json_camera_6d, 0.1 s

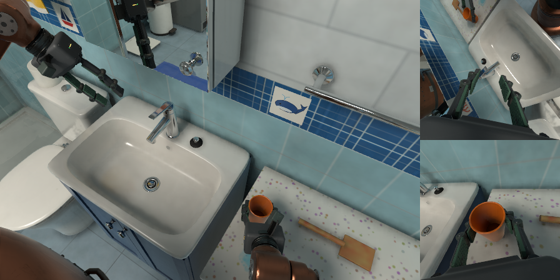R 149 206 849, 9 -29 95, 99 9 -7, 62. L -279 -125 762, 53 48 69, -84 34 42, 55. Camera 857, -1 -61 -79
{"right": {"position": [0.149, 0.206, 0.849], "rotation": [0.066, -0.951, -0.301, 0.993, 0.091, -0.071], "gripper": 0.062}, "left": {"position": [-0.279, -0.125, 0.762], "rotation": [0.034, 0.807, -0.589, -0.844, 0.339, 0.415], "gripper": 0.055}}

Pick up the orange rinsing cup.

{"right": {"position": [0.144, 0.185, 0.824], "rotation": [0.065, -0.952, -0.300, 0.993, 0.090, -0.071], "gripper": 0.054}, "left": {"position": [-0.279, -0.125, 0.762], "rotation": [0.034, 0.807, -0.589, -0.844, 0.339, 0.415], "gripper": 0.055}}
